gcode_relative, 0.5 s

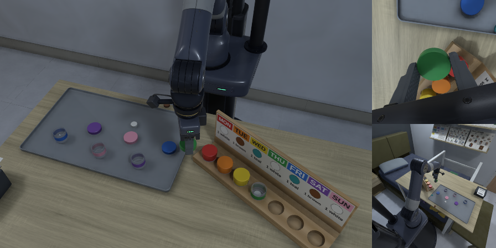R 553 94 141, 1 0 -100, -90 -44 -1, 44. Base. Camera 1118 302 871, -63 -24 -74, -34 94 -1

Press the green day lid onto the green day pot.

G91 G1 X10.3 Y118.9 Z-6.8 A0.0 B-0.4 C5.0 S36.4
